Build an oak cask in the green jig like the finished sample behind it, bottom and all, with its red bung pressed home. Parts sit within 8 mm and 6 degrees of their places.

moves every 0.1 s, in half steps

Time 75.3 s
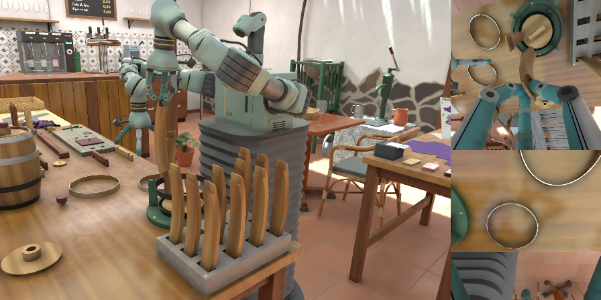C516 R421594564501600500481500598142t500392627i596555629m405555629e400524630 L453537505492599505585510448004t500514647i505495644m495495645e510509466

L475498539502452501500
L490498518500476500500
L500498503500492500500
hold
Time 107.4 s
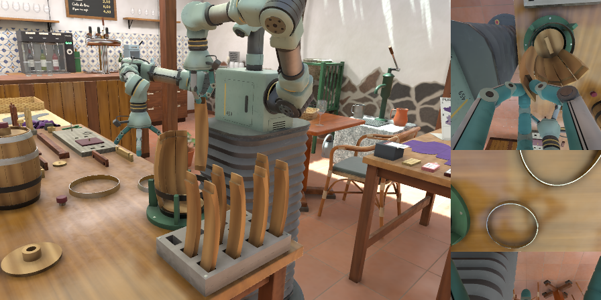C516 R421594564501600500481500598142t500392627i596555629m405555629e400524630 L481537523505599510466511407004t500514647i505495644m495495644e536475475

L490498525
hold
hold
hold
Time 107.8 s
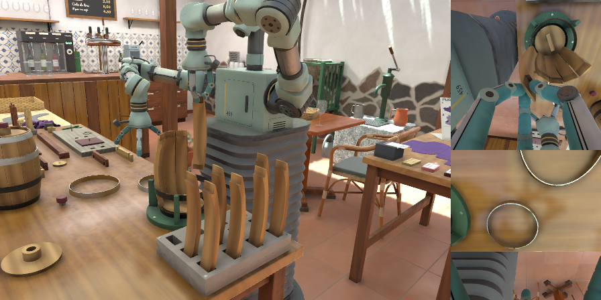C516 R421594564501600500481500598142t500392627i596555629m405555629e400524630 L480537525504599511468512406004t500514647i505495644m495495644e534474476

hold
hold
hold
L504498498
hold
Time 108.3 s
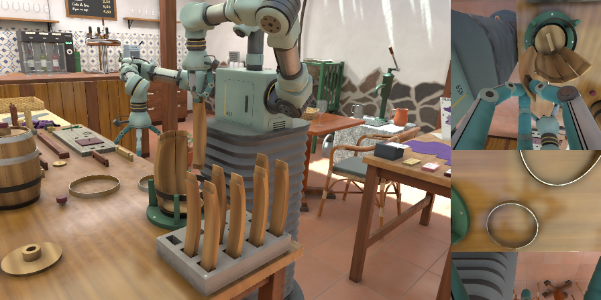C516 R421594564501600500481500598142t500392627i596555629m405555629e400524630 L480537525504599511468512406004t500514647i505495644m495495644e534474476

hold
hold
hold
L494496513
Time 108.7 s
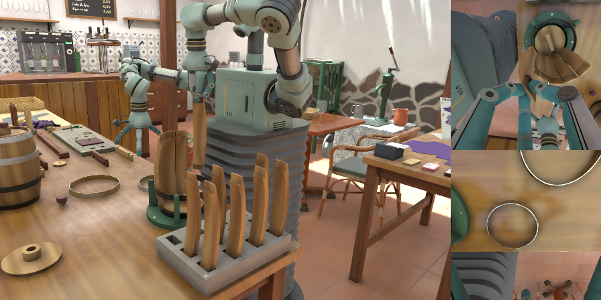C516 R421594564501600500481500598142t500392627i596555629m405555629e400524630 L480537525504599511468512406004t500514647i505495644m495495644e534474476

L485498521
L480510525500500503500
L485528518
L490548510
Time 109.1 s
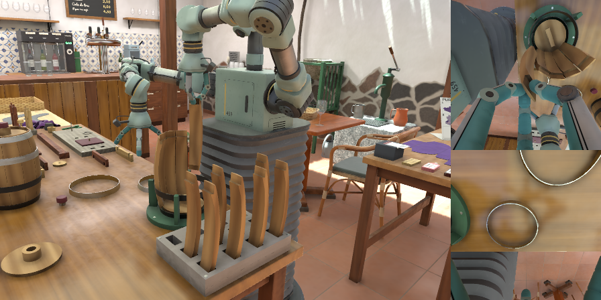C516 R421594564501600500481500598142t500392627i596555629m405555629e400524630 L477540528503599511468511406004t500514647i505495644m495495644e530475478

L497564500e475526487
L500574497e474532484
L501578496503500500500e474536482
L501574496
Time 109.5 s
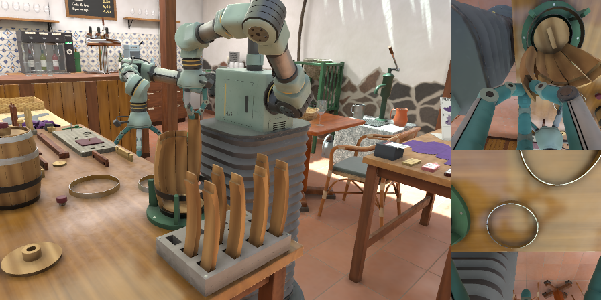C516 R421594564501600500481500598142t500392627i596555629m405555629e400524630 L476552528504599512468512406004t500514647i505495644m495495644e525480476

L501566496
L502556494
L502546497
L502538497
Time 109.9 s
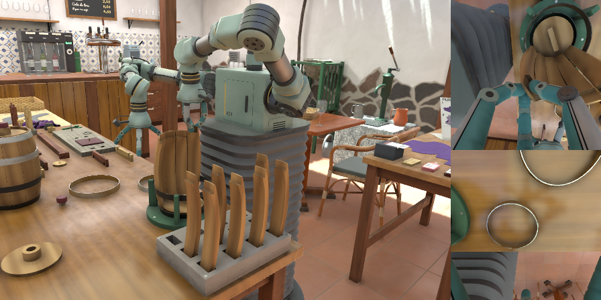C516 R421594564501600500481500598142t500392627i596555629m405555629e400524630 L475562527504599512468513406004t500514647i505495644m495495644e522485473

L504532498
L503522500
hold
hold
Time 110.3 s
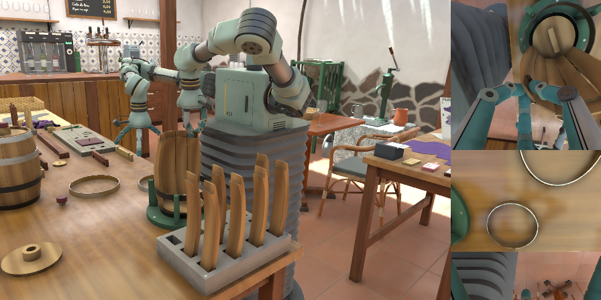C516 R421594564501600500481500598142t500392627i596555629m405555629e400524630 L475566527504599512468513406004t500514647i505494644m495494644e520487472

hold
Lm519513485
Lt500485491i489509491m511509491
Lt500499497i503500499m496500499
Lt500509499i514494502m485494502
Lt500511500i515493503m485493503
Lt500510501i513494503m487494503
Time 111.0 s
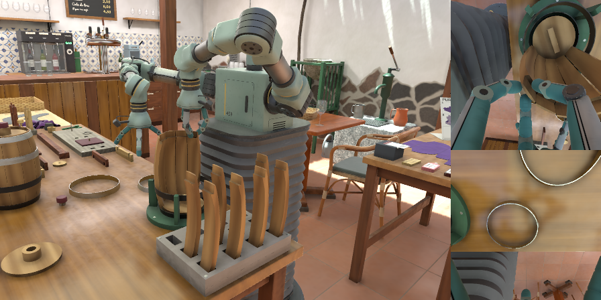C516 R421594564501600500481500598142t500392627i596555629m405555629e400524630 L475566527504599512468513406022t500521646i515491645m484491645e520487472

Lt500504501m494497502
Lm498499501
L504494498t500499500i501500500
L504468488500502500500
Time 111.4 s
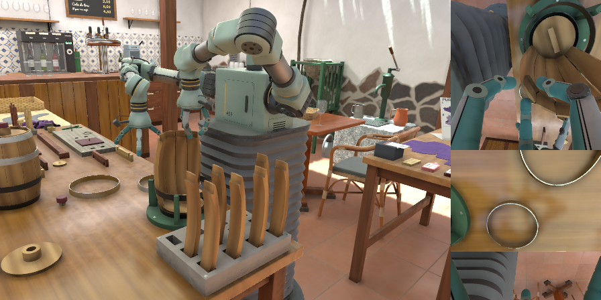C516 R421594564501600500481500598142t500392627i596555629m405555629e400524630 L475566527504599512468513406034t500525647i521488647m479488647e520487472

L505444472500504500500
L509448431500512500500
L515468388500520500500
L519490355500524500500
